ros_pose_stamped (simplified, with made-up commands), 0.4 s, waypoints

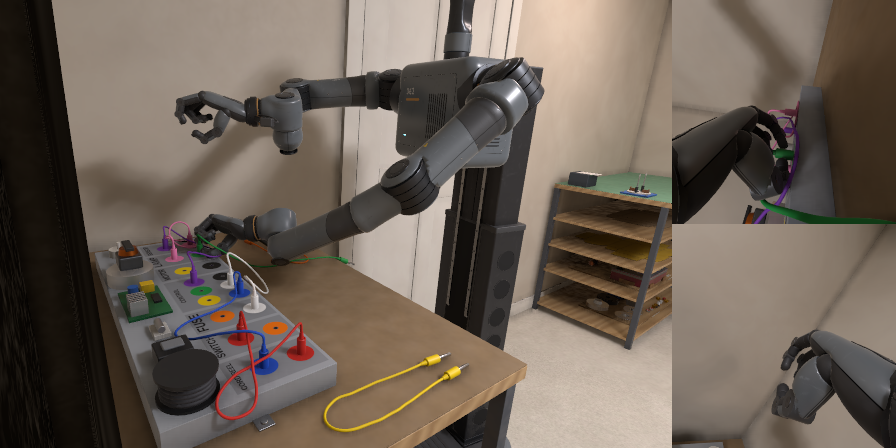R 683 -101 346, 72 -25 -65, 61 -23 76, 9, tips 18 28 108, 26 65 108, 6 44 75, -13 40 67. L 673 -134 53, 83 2 -56, -32 84 -44, 4, tips 15 -32 106, 25 -61 109, 6 -44 71, -13 -40 63. Base. Camera 762 864 408, -40 -87 -28, -91 41 4
right_pose: {position: {x: 0.6830, y: -0.1005, z: 0.3458}, orientation: {x: 0.745, y: 0.521, z: 0.243, w: 0.339}}
right_gripper: {position: 0.0094}
right_thumb: {thumb_x: 0.0175, thumb_y: 0.0283, thumb_z: 0.1079}
right_index: {index_x: 0.0256, index_y: 0.0646, index_z: 0.1084}
right_middle: {middle_x: 0.0056, middle_y: 0.0439, middle_z: 0.0750}
right_ring: {ring_x: -0.0131, ring_y: 0.0403, ring_z: 0.0666}
left_pose: {position: {x: 0.6729, y: -0.1343, z: 0.0530}, orientation: {x: -0.258, y: 0.844, z: -0.125, w: 0.453}}
left_gripper: {position: 0.0038}
left_thumb: {thumb_x: 0.0146, thumb_y: -0.0321, thumb_z: 0.1064}
left_index: {index_x: 0.0252, index_y: -0.0610, index_z: 0.1085}
left_middle: {middle_x: 0.0056, middle_y: -0.0438, middle_z: 0.0707}
left_ring: {ring_x: -0.0132, ring_y: -0.0399, ring_z: 0.0625}
base: {forward: 0.0000, left: 0.0000, turn_left: 0.000}

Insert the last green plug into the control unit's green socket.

right_pose: {position: {x: 0.6831, y: -0.1004, z: 0.3457}, orientation: {x: 0.743, y: 0.523, z: 0.245, w: 0.339}}
right_thumb: {thumb_x: 0.0176, thumb_y: 0.0282, thumb_z: 0.1085}
right_index: {index_x: 0.0254, index_y: 0.0645, index_z: 0.1084}
right_middle: {middle_x: 0.0056, middle_y: 0.0439, middle_z: 0.0749}
right_ring: {ring_x: -0.0134, ring_y: 0.0406, ring_z: 0.0670}
left_pose: {position: {x: 0.6732, y: -0.1341, z: 0.0730}, orientation: {x: -0.257, y: 0.844, z: -0.126, w: 0.453}}
left_gripper: {position: 0.0087}
left_thumb: {thumb_x: 0.0178, thumb_y: -0.0283, thumb_z: 0.1074}
left_index: {index_x: 0.0257, index_y: -0.0648, index_z: 0.1089}
left_middle: {middle_x: 0.0056, middle_y: -0.0435, middle_z: 0.0746}
left_ring: {ring_x: -0.0133, ring_y: -0.0400, ring_z: 0.0683}
base: {forward: 0.0000, left: 0.0000, turn_left: -0.001}
